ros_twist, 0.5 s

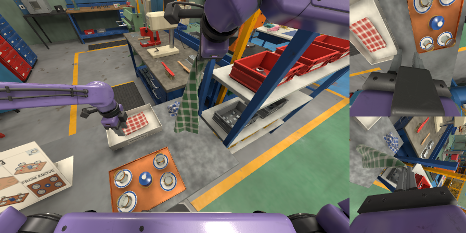R 489 -81 1395, 71 0 -71, 71 0 71, 2. L 421 239 1094, 0 0 -100, -100 1 0, 31. Base. Head 0 50. Camera 127 0 1541, 64 0 -77, 0 -100 0

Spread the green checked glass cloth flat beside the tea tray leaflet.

right_twist: {linear: {x: 0.000, y: 0.000, z: 0.000}, angular: {x: 0.00, y: 0.00, z: 0.00}}
right_gripper: {position: 0.005}
left_twist: {linear: {x: 0.000, y: 0.000, z: 0.000}, angular: {x: 0.00, y: 0.00, z: 0.00}}
left_gripper: {position: 0.031}
cmd_vel: {linear: {x: 0.000, y: 0.000}, angular: {z: 0.000}}
head: {pan: 0.00, tilt: 0.00}
